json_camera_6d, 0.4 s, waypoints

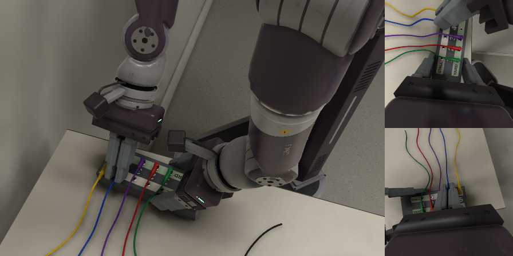R -121 70 686, -25 90 35, -93 -33 19, 7. L -37 92 704, -62 26 74, 37 -74 56, 65. Camera 1460, 5 -58 -81
{"right": {"position": [-0.121, 0.070, 0.686], "rotation": [-0.282, 0.275, -0.919, -0.926, -0.329, 0.185], "gripper": 0.007}, "left": {"position": [-0.037, 0.092, 0.704], "rotation": [-0.694, -0.623, -0.361, 0.372, -0.739, 0.561], "gripper": 0.065}}

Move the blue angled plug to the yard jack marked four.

{"right": {"position": [-0.122, 0.064, 0.676], "rotation": [-0.282, 0.277, -0.918, -0.926, -0.329, 0.185], "gripper": 0.000}, "left": {"position": [-0.038, 0.098, 0.714], "rotation": [-0.707, -0.615, -0.349, 0.371, -0.743, 0.557], "gripper": 0.055}}
